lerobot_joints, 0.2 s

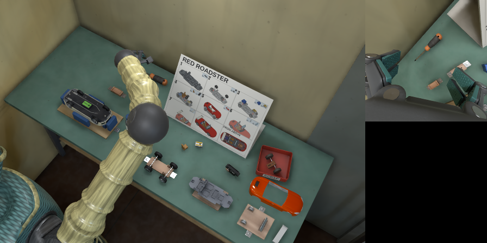R joints 139 17 37 102 110 36 131, 837 -36 935, 48 11 -87, -78 -41 -48, 112. Torso joints 458. Camera -39 -687 2355, 45 22 -87, 47 -88 1
{"j1.pos": 139.4, "j2.pos": 16.7, "j3.pos": 36.5, "j4.pos": 101.9, "j5.pos": 109.8, "j6.pos": 36.1, "j7.pos": 131.2, "grip.pos": 100, "t1.pos": 458.5}

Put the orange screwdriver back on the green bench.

{"j1.pos": 143.3, "j2.pos": 18.4, "j3.pos": 34.4, "j4.pos": 108.4, "j5.pos": 99.4, "j6.pos": 25.2, "j7.pos": 134.0, "grip.pos": 100, "t1.pos": 458.4}
